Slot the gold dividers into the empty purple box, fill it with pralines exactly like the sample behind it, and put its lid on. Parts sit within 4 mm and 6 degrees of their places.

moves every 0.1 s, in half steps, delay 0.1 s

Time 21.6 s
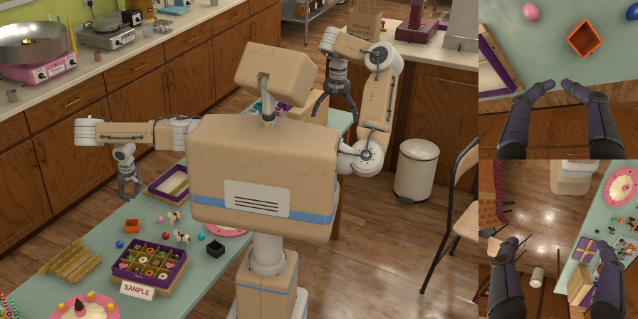C532 R575712655500600500404500529126t500426646i500574647e599643606 L382797655493599514438506422008t500513645i500488646e375695603

L429496417503430508500
L426496414503428508500
L429496417500430507500
L429498417500430507500e505502463
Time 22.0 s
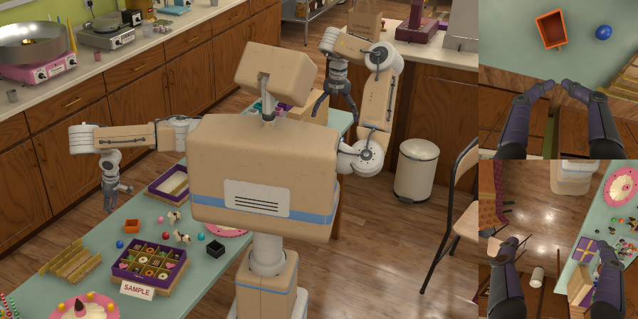C532 R575712655500600500404500529126t500426646i500574647e599643606 L366797638482598509484506402008t500513645i500488646e375694589

L429498417498430508500e507504470
L429498417498430508500e505506478
L430496419497430507500e502506489
L430496419495432508500e499510498
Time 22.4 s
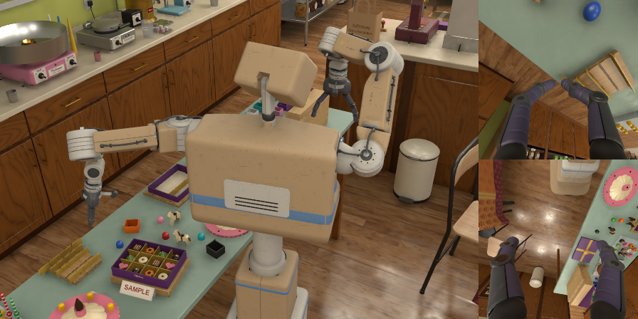C532 R575712655500600500404500529126t500426646i500574647e599643606 L350797621476597497534506406008t500513645i500488646e376694582

L428498420494432506500
L429510422494434506500
L435522428496440505500
L455538448496462505500
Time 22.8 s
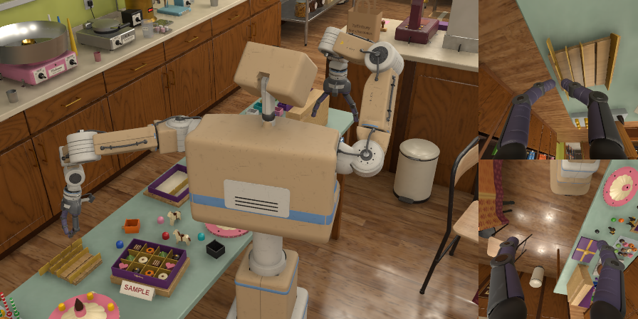C532 R575712655500600500404500529126t500426646i500574647e599643606 L335798604478596482574505433008t500513645i500488646e376696583

L477546472
L492532488
hold
hold
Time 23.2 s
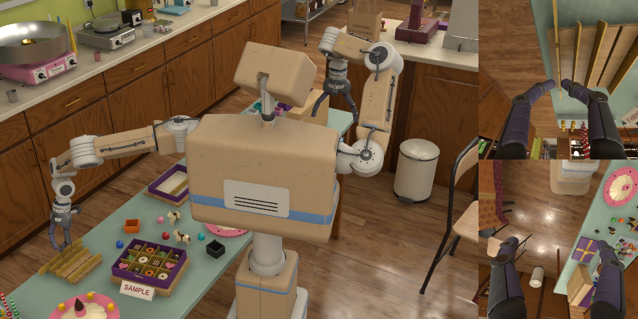C532 R575712655500600500404500529126t500426646i500574647e599643606 L329807597479595477584505446008t500513645i500488646e376703588

hold
L504508500
L506522501500498500500e504526507
L506528501e507540503
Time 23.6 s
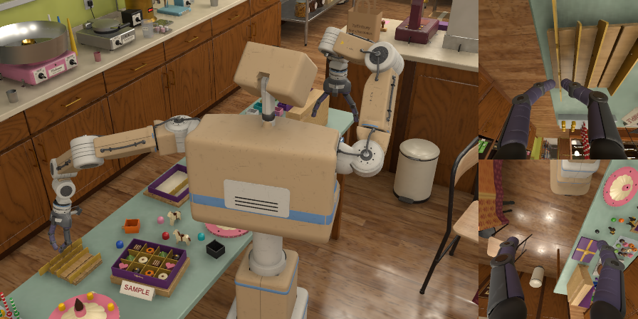C532 R575712655500600500404500529126t500426646i500574647e599643606 L329807597479595477584505446008t500513645i500488646e376704588

L503526498e509540499
L503516498e505522504
Le502506506
hold
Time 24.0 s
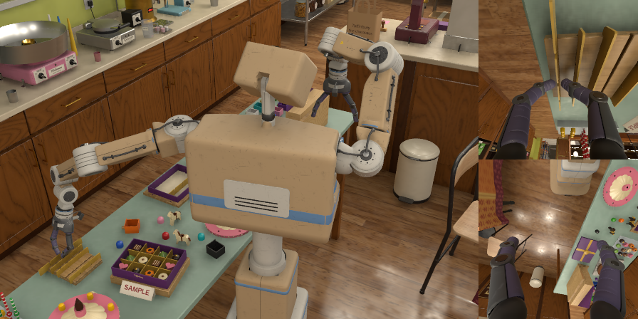C532 R575712655500600500404500529126t500426646i500574647e599643606 L329813597479595477585505447008t500513645i500488646e377711589

hold
L501498497t500496500i500504500
hold
Li500504500
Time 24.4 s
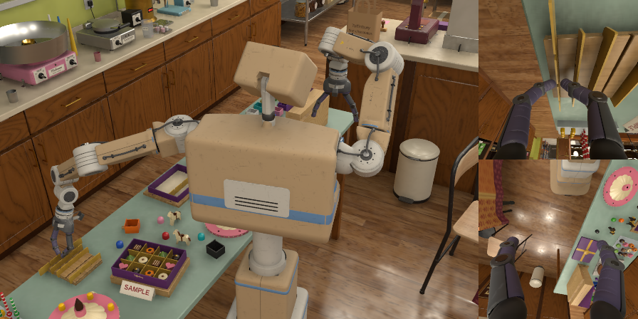C532 R575712655500600500404500529126t500426646i500574647e599643606 L329813597479595476585505447005t500511645i500489646e377711589

Lt500496500i500505500
L503490498
L503466498t500499500i500502499e501488483
L504436500502502499500t500496498i500508496e500472469
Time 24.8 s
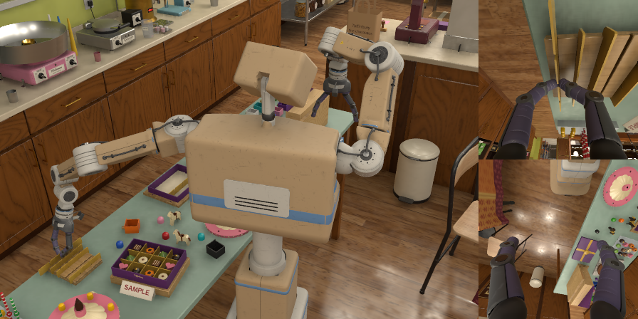C532 R575712655500600500404500529126t500426646i500574647e599643606 L329812597479595477585505447000t500508646i500492647e377711589

L512412507502508499500t500492496i500514493e499448465
L524402523500516500500t500490495i500515492e497436473
L544432550498538501500t500490495i500515493e500448481
L561472573500560500500
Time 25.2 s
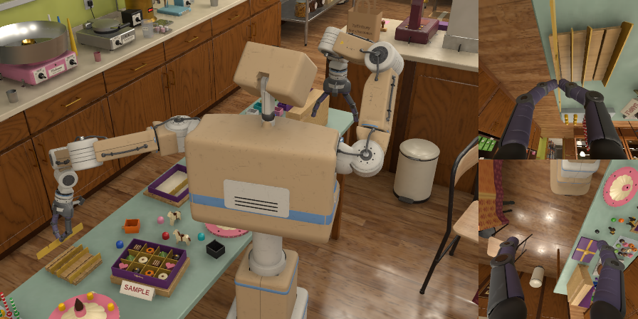C532 R575712655500600500404500529126t500426646i500574647e599643606 L332795601477595479580506440000t500507645i500494646e377701582

L569492586500572500500
L568498585500572500500
L570498584501572497500
L570498584501572497500e493500519
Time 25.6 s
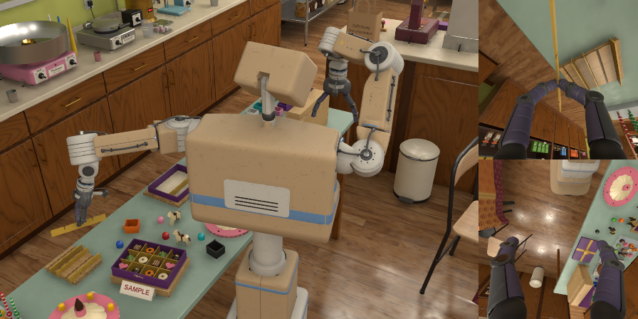C532 R575712655500600500404500529126t500426646i500574647e599643606 L346794619469595492541505409000t500507645i500493646e377696581

L571496585502572499500e494502525
L569496586502572499500e494502532
L568496585500572500500e492506536
L566496586500572500500
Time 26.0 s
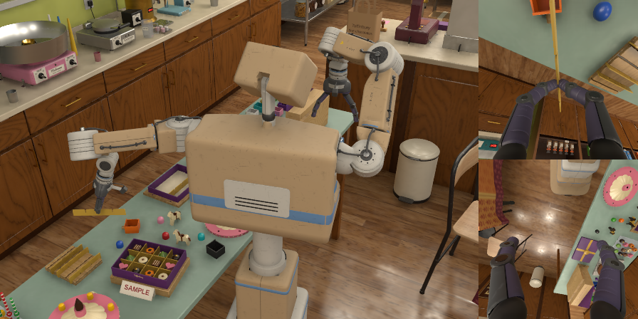C532 R575712655500600500404500529126t500426646i500574647e599643606 L360794637470595508491505401000t500507645i500493646e376696586

L565496584500572500500
L566496586502572499500
L567498583502570499500
L565496584502570499500
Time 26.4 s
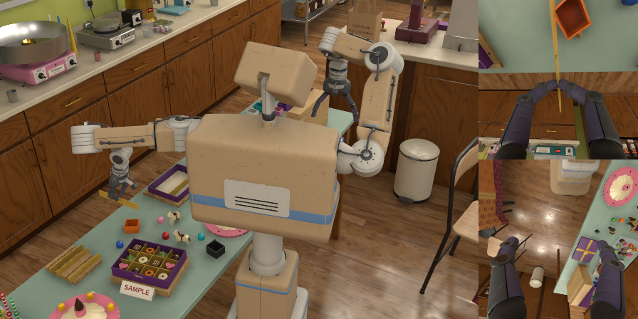C532 R575712655500600500404500529126t500426646i500574647e599643606 L374794656478595522443505418000t500507645i500493646e375697596

L565496584502570499500
L566496586500572500500
L565496584500572500500
L567496587500574500500
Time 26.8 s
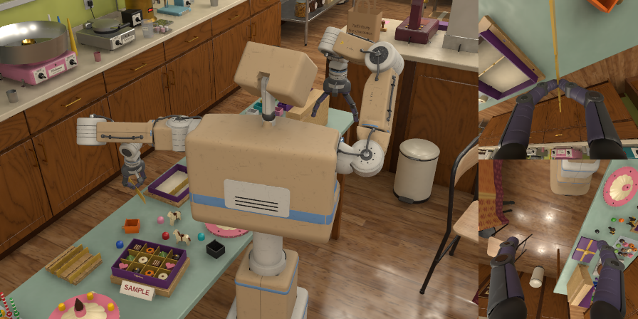C532 R575712655500600500404500529126t500426646i500574647e599643606 L388794674491595530410505457000t500507645i500493646e375697609

L564496585500572500500
L564494585502570499500
L566496586502572499500
L565498584500570500500
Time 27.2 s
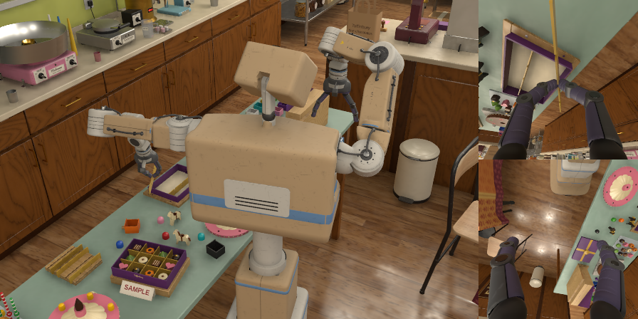C532 R575712655500600500404500529126t500426646i500574647e599643606 L402794693508595530400506508000t500507645i500493646e379698625

L561508582500568500500e559502600
L559518578502564499500e569506598
L540534555503540501500e559520571
L522548524e542530544
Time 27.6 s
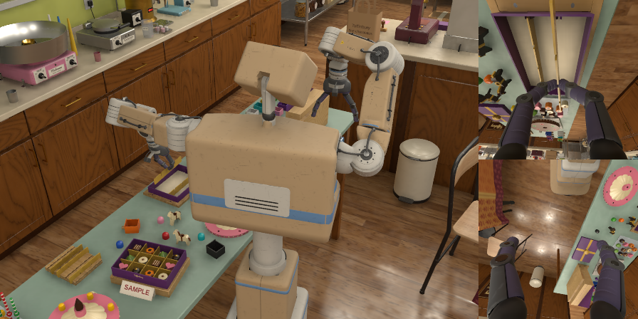C532 R575712655500600500404500529126t500426646i500574647e599643606 L415798710521595523415506552000t500507645i500493646e391699645

L508532505
hold
hold
L501496497
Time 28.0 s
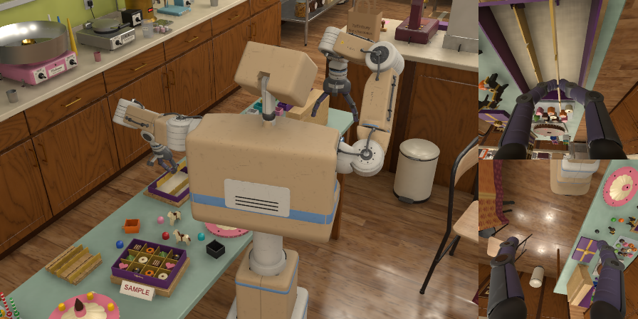C532 R575712655500600500404500529126t500426646i500574647e599643606 L416804712521595523416506553000t500507645i500493646e396703650

hold
L502502499
L503508498
L503516498
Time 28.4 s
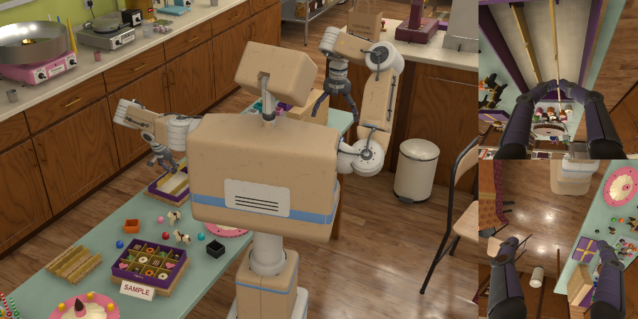C532 R575712655500600500404500529126t500426646i500574647e599643606 L416804712521595523416506553000t500507645i500493646e396704650

L502522496
L501528497
L502532496
L501528497
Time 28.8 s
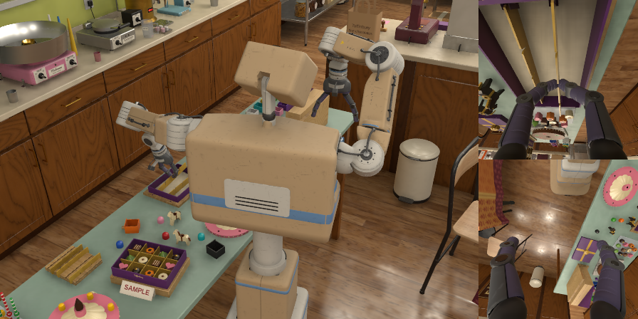C532 R575712655500600500404500529126t500426646i500574647e599643606 L416810712521595523416506553000t500507645i500493646e398706652

L502522496
hold
L501502497
L501496497
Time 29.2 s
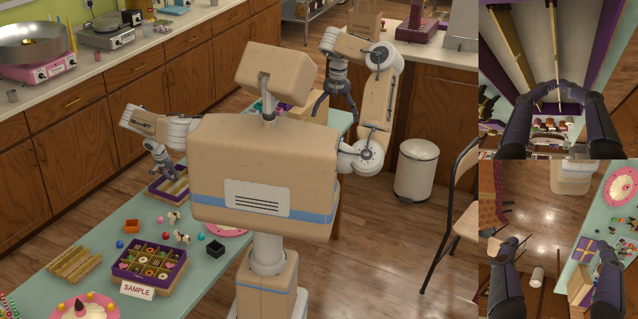C532 R575712655500600500404500529126t500426646i500574647e599643606 L416815712521595523415506553000t500507645i500493646e400710653

hold
Lt500493497i500511495
Lt500498499i500504499
Lt500501500i500499500
Lt500503500i500497500
Lt500503500i500497500
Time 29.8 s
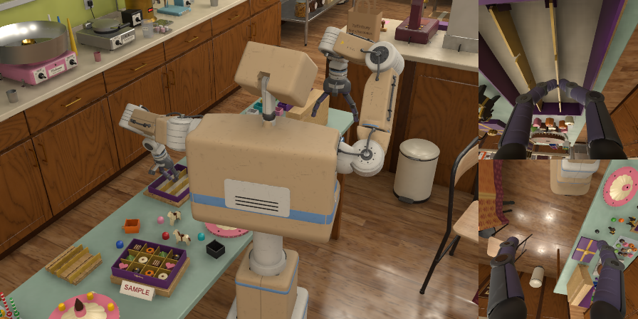C532 R575712655500600500404500529126t500426646i500574647e599643606 L416815712521595523415506553000t500509645i500492646e400710653

hold
Li500498500
Lt500501500i500498500
L502490496t500501500i500498500
L501466497t500502500
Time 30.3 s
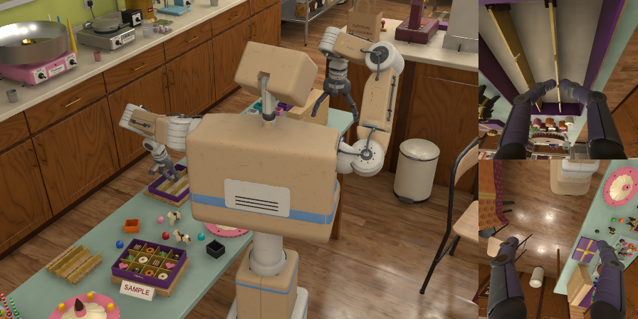C532 R575712655500600500404500529126t500426646i500574647e599643606 L416815712521595523415506553006t500511645i500489646e400710653

L498438494
L488418470498500501500
L476416440497500502500
L460440407495500503500
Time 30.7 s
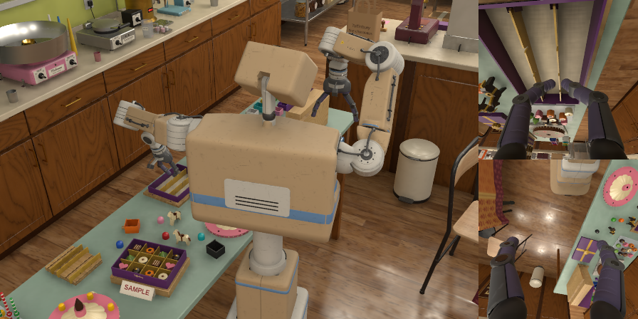C532 R575712655500600500404500529126t500426646i500574647e599643606 L415805710521595523415506553009t500513646i500488646e395704649

L451474389493500504500
L447494382490500504500
L446498378490500504500
L446498378492500503500
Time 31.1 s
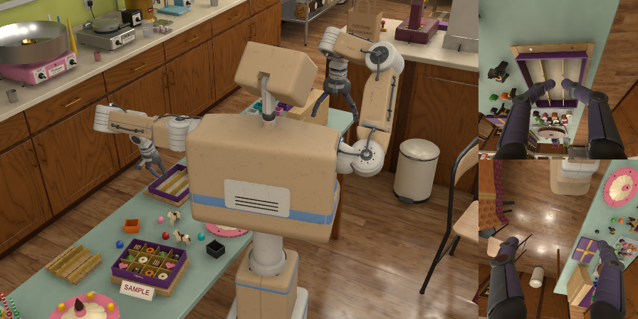C532 R575712655500600500404500529126t500426646i500574647e599643606 L405797690518596519415505553009t500513646i500488646e382699631

L446496378493502504500e473498401
L446496378492502505500e479500404
L448498381490500504500e489494408
L446498378490500504500e494488409
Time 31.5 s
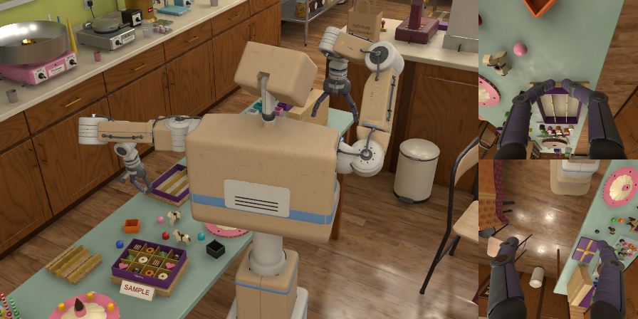C532 R575712655500600500404500529126t500426646i500574647e599643606 L394797665515598515415505553009t500513646i500488646e375698609

L446498378490500504500e501486412
L447496382493500504500e507484415
L447496382493500504500e511478420
L447496380492500505500e514474429
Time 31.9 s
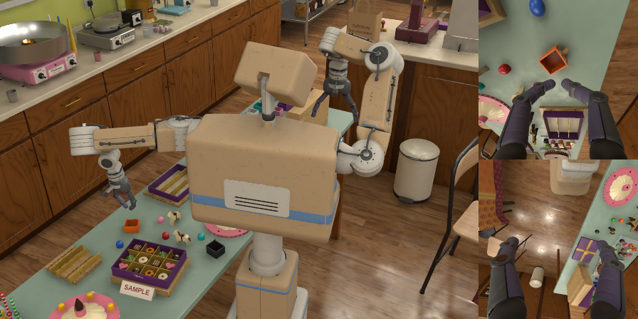C532 R575712655500600500404500529126t500426646i500574647e599643606 L382797640512599509415506552009t500513646i500488646e375695589

L447498380492500505500e517474437
L445498381493500504500e519478440
L445498381493500504500e520480449
L447496382492500505500e520482457
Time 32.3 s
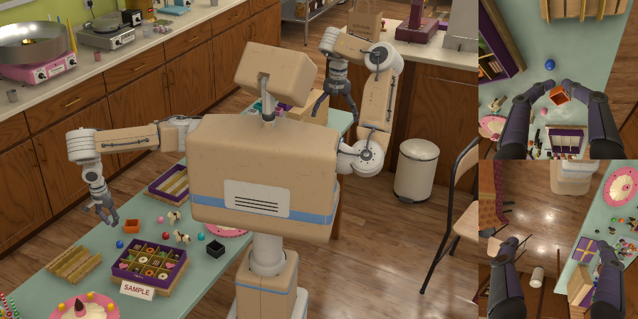C532 R575712655500600500404500529126t500426646i500574647e599643606 L370797615509600504415506552009t500513646i500488646e379690575

L447498382492500505500e516488469
L449510386493500504500e511498476
L454524394493500504500e507514481
L470540427
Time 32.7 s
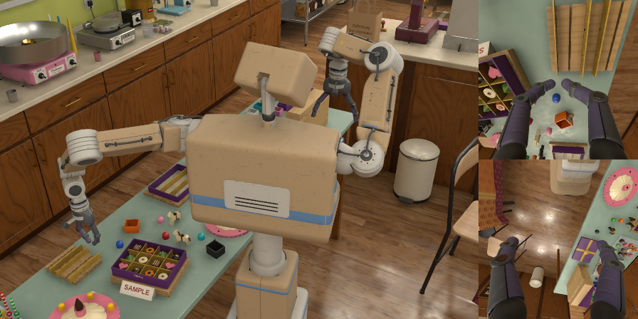C532 R575712655500600500404500529126t500426646i500574647e599643606 L359798591506600499415506552009t500513646i500488646e382687567

L486546466
L496534490
hold
L502498499
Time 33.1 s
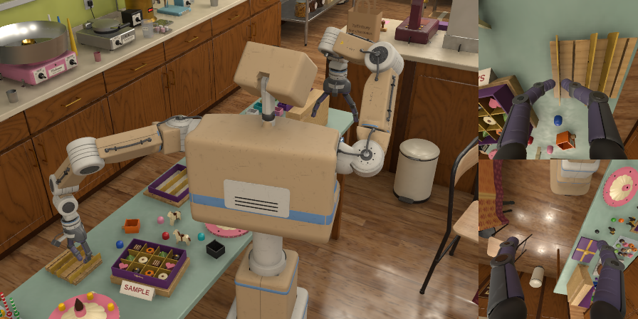C532 R575712655500600500404500529126t500426646i500574647e599643606 L354807582506600497415506552009t500513646i500488646e382694566

hold
L501498497
L502508496
L503520498
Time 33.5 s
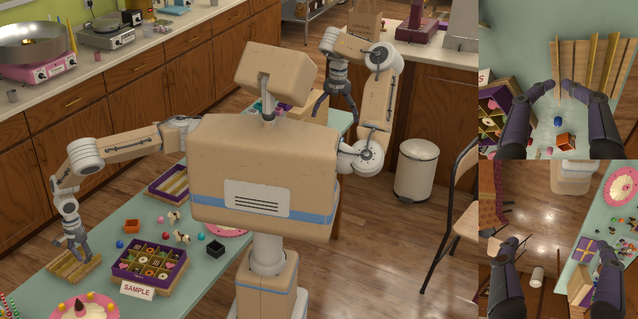C532 R575712655500600500404500529126t500426646i500574647e599643606 L354807581505600497415506552009t500513646i500488646e382694566

L502530499
L502534499
L501522497
hold
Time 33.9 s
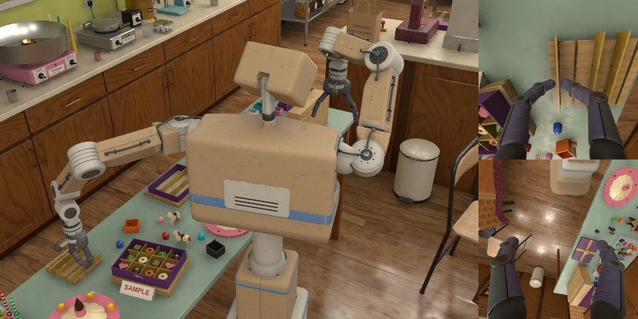C532 R575712655500600500404500529126t500426646i500574647e599643606 L354813581505600497415506552009t500513646i500488646e382699568

L503498498
hold
Lt500496500i500505500
hold
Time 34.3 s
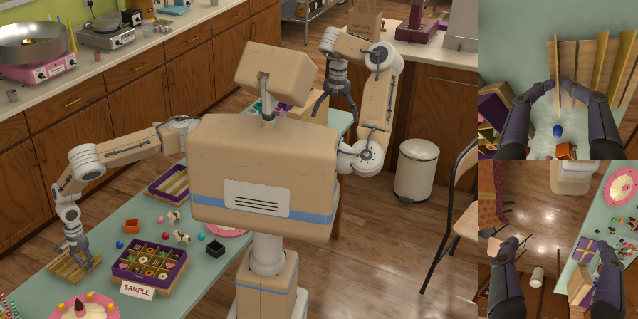C532 R575712655500600500404500529126t500426646i500574647e599643606 L355814581505600497415506552009t500513646i500488646e382700568

Li500505500
Lt500496501i500505500
L501492497
L501468497t500499499i500504498
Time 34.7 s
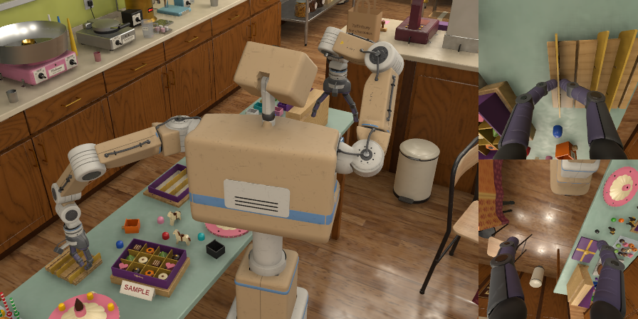C532 R575712655500600500404500529126t500426646i500574647e599643606 L355814581505600497415506552000t500509646i500492647e382700568

L503438501t500495496i500510494
L511410514500496500500t500491494i500516491
L523404535500490500500t500490495e511432488
L540434570500476500500
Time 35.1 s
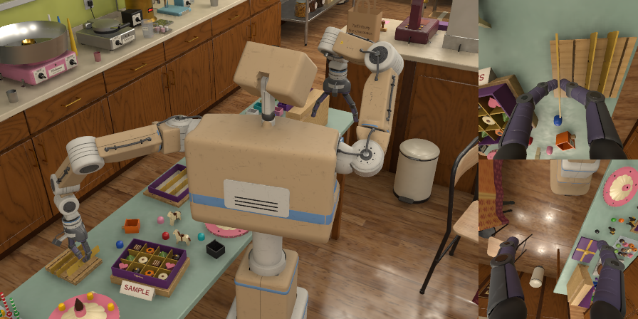C532 R575712655500600500404500529126t500426646i500574647e599643606 L355803583505600497414506551000t500509645i500494646e382691566

L553474599502464499500i500514494
L562494617501456497500
L562498620501456497500
L562498617500458500500e474534557
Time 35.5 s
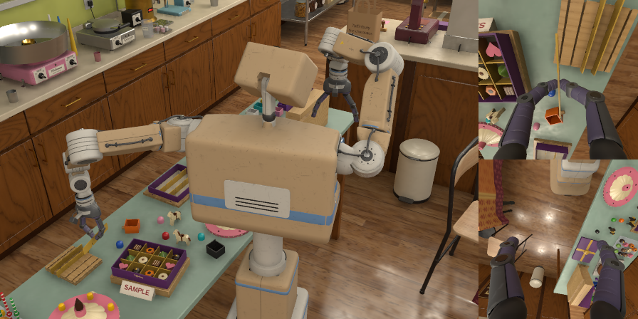C532 R575712655500600500404500529126t500426646i500574647e598643606 L365795601505600498405506530000t500508645i500494646e381687569

L564496616500458500500e474534564
L563496614502456499500e478534578
L564498616502456499500e480530591
L562498617502456499500e484526602
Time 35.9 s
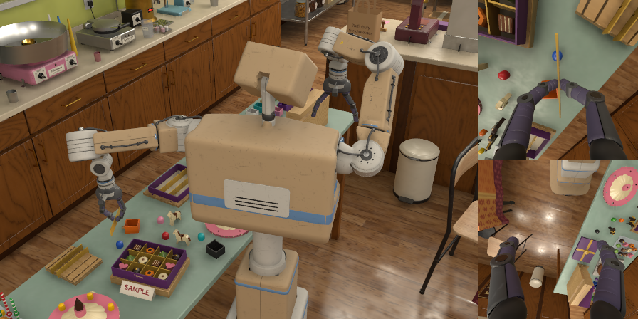C532 R575712655500600500404500529126t500426646i500574647e599643606 L378795625506600499400506501000t500508645i500494646e376694582

L564496616500456500500e493520611
L563496614500456500500e501514618
L564496616502456499500
L564496616502456499500
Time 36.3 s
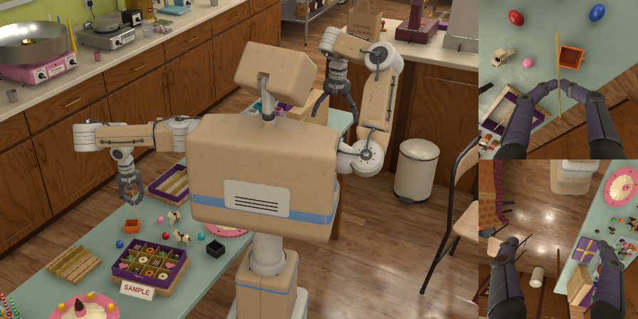C532 R575712655500600500404500529126t500426646i500574647e599643606 L391795650505600501405505470000t500508645i500494646e375698605

L562496612502456499500
L562496612500456500500
L564496616500456500500
L564496616500456500500e569500612
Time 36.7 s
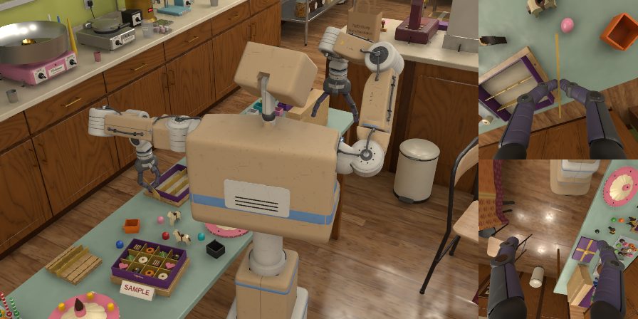C532 R575712655500600500404500529126t500426646i500574647e599643606 L404795675505600503419506442000t500508645i500494646e381698630

L564498616503456501500e579498606
L560506609503458501500
L555520602503462501500
L537538566501478502500
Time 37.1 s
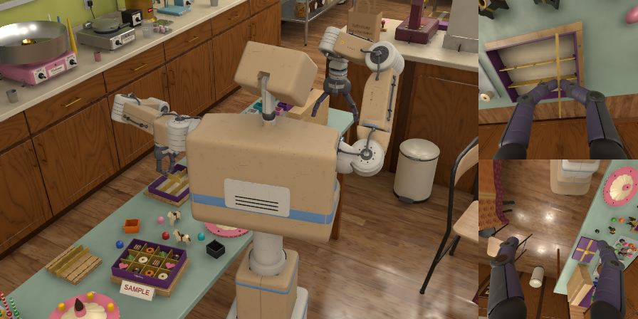C532 R575712655500600500404500529126t500426646i500574647e599643606 L416796699504600504440506420000t500508645i500494646e397699652

L519548530501492502500
L506534506
hold
hold
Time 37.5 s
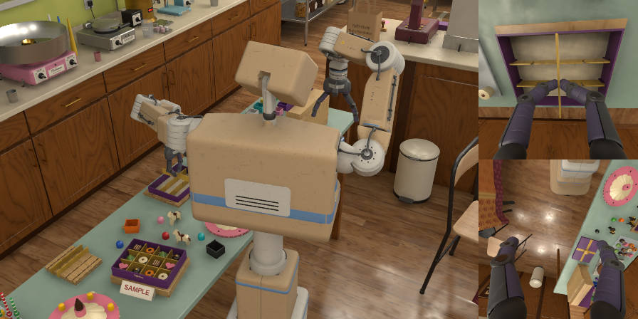C532 R575712655500600500404500529126t500426646i500574647e599643606 L422805709503600504449505414000t500508645i500494646e409705660

hold
L503500498
L505506497
L505514497
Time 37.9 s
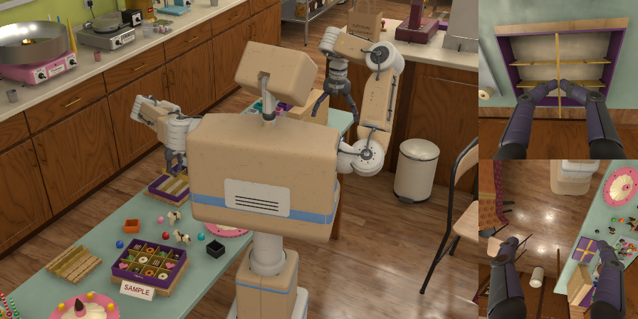C532 R575712655500600500404500529126t500426646i500574647e599643606 L422805709503600505449506414000t500508645i500494646e409705660

L502522496
L501530497
L501532497
L501528497
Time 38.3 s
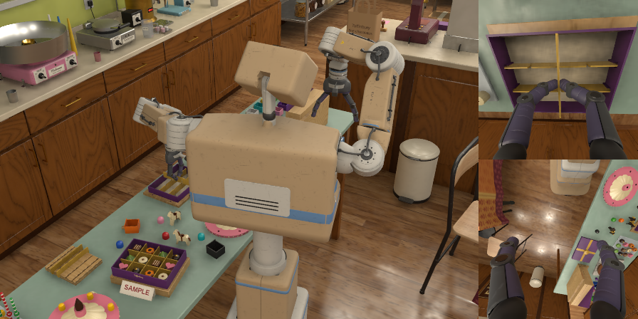C532 R575712655500600500404500529126t500426646i500574647e599643606 L422810709503600505449505414000t500508645i500494646e411708661

L502520496
L501510494
hold
hold
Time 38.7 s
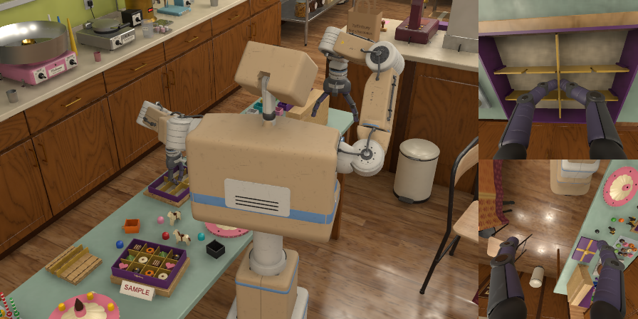C532 R575712655500600500404500529126t500426646i500574647e599643606 L422815709503600505449506414000t500508645i500495646e413712661

hold
Lt500495498i500507497
Lt500501500i500501500
Lt500502500i500498500
Lt500504500i500496500
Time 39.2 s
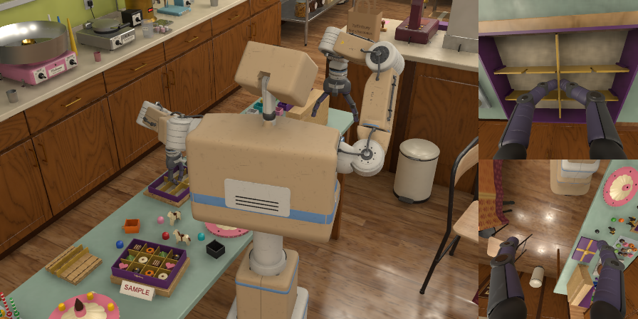C532 R575712655500600500404500529126t500426646i500574647e599643606 L422815709503600505449506414000t500509645i500494646e413712661

hold
Lt500501500i500498500
Li500497500
hold
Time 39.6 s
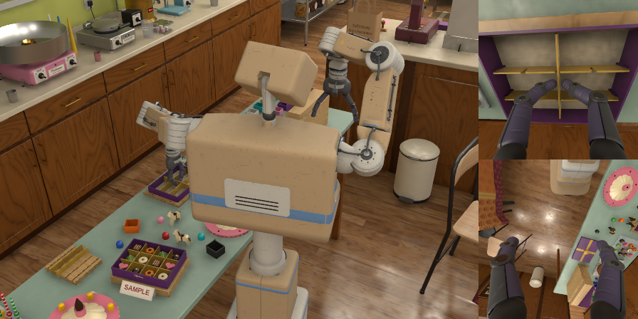C532 R575712655500600500404500529126t500426646i500574647e599643606 L422816709503600505449506414006t500513645i500490646e413712661

L501480497t500501500
L501452497t500501501
L493424485502504499500
L480408461500510500500i500499500e438440466
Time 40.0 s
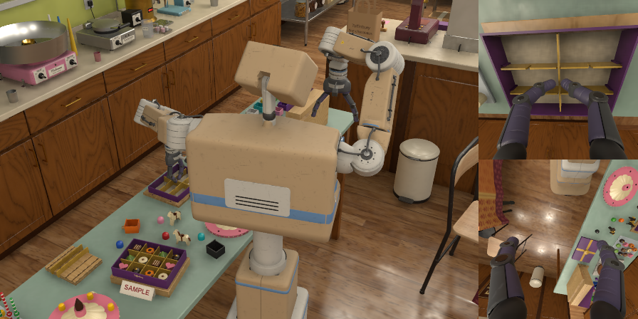C532 R575712655500600500404500529126t500426646i500574647e599643606 L422810709503600505448506415008t500513646i500488646e411709661

L459420431500520500500e421444446
L443456406497532499500
L431484392497540499500
L425496386498544501500
